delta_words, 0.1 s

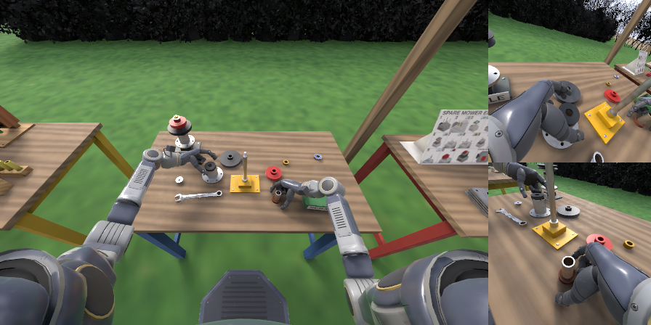R 146 659 343, -48 85 -22, -42 0 91, 52, tips 15 -1 124, 15 89 125, 7 44 73, -10 41 63, -21 39 58. L -157 587 476, 79 57 -22, -27 0 -96, 81, tips 15 1 124, 24 -94 125, 6 -95 125, -10 -41 66, -22 -39 59. Base. Head 0 50. Camera 1473, 0 77 64, 100 0 0

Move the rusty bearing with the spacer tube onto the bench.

R up 7 close 6t500506501i500500500m500500501r500500502l500500502 L right 0 open 1t500501500i500500500m501500500r500500499l500500500 B500500500
